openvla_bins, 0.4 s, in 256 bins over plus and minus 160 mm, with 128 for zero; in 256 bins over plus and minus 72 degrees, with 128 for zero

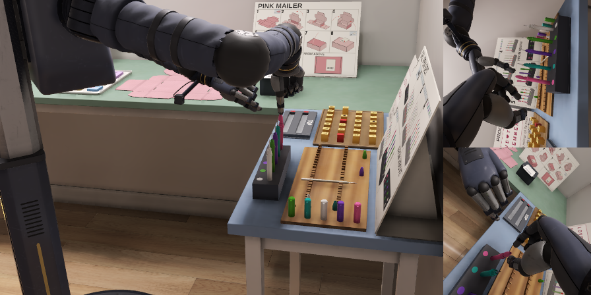R 149 -103 1381, 5 91 42, 14 -42 90, 8, tips 15 30 124, 15 64 126, 6 43 74, -10 40 66, -22 39 60. L 89 -107 1469, 79 56 23, -28 1 96, 9, tips 15 -30 124, 15 -63 125, 6 -44 74, -10 -40 66, -21 -39 60. Base. Camera 615, -5 -92 -39

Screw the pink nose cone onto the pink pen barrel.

127 137 131 128 128 129 26 128 127 128 128 129 128 128 128 128 128 128 128 128 128 128 128 128 128 128 128 128 24 128 128 128 128 128 128 128 128 128 128 128 128 128 128 128 128 128 128
